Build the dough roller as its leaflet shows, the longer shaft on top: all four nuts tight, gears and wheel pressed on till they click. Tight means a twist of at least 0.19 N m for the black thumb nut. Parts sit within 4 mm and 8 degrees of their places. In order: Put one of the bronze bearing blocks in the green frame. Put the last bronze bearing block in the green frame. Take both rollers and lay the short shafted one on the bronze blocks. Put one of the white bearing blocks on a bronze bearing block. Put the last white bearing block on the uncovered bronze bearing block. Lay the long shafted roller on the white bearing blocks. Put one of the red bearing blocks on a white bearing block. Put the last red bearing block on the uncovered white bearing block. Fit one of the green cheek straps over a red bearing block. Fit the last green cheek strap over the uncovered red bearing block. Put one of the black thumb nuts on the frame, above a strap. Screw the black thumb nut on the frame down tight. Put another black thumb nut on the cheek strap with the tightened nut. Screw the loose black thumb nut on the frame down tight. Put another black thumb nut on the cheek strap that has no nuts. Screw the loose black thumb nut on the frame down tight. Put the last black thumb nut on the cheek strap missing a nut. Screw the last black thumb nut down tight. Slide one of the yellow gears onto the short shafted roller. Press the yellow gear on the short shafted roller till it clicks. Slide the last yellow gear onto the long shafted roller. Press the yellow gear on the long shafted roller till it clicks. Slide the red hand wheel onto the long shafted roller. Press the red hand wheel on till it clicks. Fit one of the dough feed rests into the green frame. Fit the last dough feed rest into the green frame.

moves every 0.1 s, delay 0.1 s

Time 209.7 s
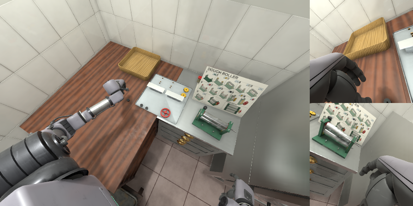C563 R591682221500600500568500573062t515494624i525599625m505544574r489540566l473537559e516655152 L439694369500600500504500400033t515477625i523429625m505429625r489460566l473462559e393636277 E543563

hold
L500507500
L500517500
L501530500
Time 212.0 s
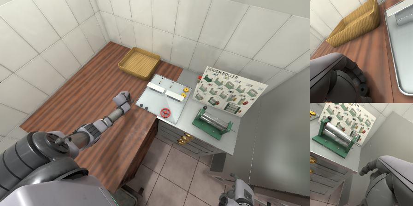C563 R591682221500600500568500573062t515494624i525599625m505544574r489540566l473537559e516655152 L439732369500600500505500400033t515477625i523429625m505429625r489460566l473462559e419648275 E543563

Lt500496500i500502500m500504500
Lt500495500i500504500m500505500
Lt500495500m500505500
Lt500495500i500504500m500505500
Lt500495500i500504500m500505500
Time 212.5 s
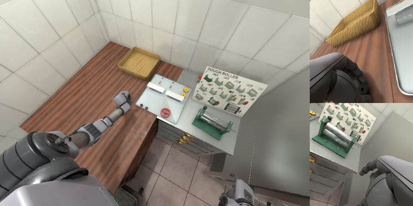C563 R591682221500600500568500573062t515494624i525599625m505544574r489540566l473537559e516655152 L439732369500600500505500400024t515472625i522433625m505434625r489460566l473462559e419648275 E543563

Li500504500m500505500
Lt500501499i500504500m500500499
Lt500501499i500504500
Lt500493498i500501499m500504498
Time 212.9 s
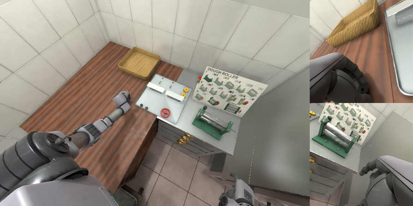C563 R591682221500600500568500573062t515494624i525599625m505544574r489540566l473537559e516654152 L439732369500600500505500400021t515472625i522437625m505436626r489460566l473462559e419648275 E543563

Lt501481495i500505498m500509497r500500497l500500498
Lt502480495i500505498m500510497
Lt502480494i499508498m500511496r500500497l500500497
Lt502480493i499509497m500512495r500500497
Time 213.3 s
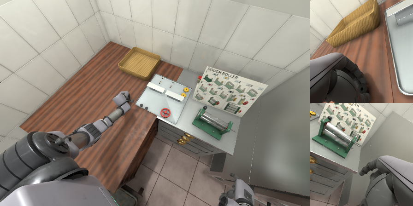C563 R591682221500600500568500573062t515494624i525599625m505544574r489540566l473537559e516655152 L439732369500600500505500400018t515469624i522437625m505436625r489460564l473462558e419648275 E543563

Lr500500497l500500498
Lr500500497l500500498
Lt501481494r500500497l500500498
L500498500
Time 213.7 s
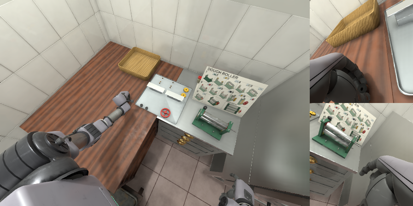C563 R591682221500600500568500573062t515494624i525599625m505544574r489540566l473537559e516655152 L439732369500600500505500400017t515469624i522437625m505437625r489460560l473462555e419648275 E543563

L501494500500499500500m500513495r500499497l500499498
L506487499500495500500
L514480498500488500500
L524474496500481500500t502480493i499508498m500512495r500499499l500499498
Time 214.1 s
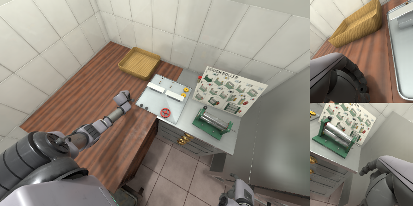C563 R591682221500600500568500573062t515494624i525599625m505544574r489540566l473537559e516654152 L441728369500600500510500401017t515469624i522438625m505437625r488459557l473462553e418649274 E543563

L532469494500474500500t502477492i499509497m500513494
L537467494500470500500t503474491i499510497m500515494r500498499
L540466494499468500500t503472489i499512496m500516493l500499499
L540466494499467500500
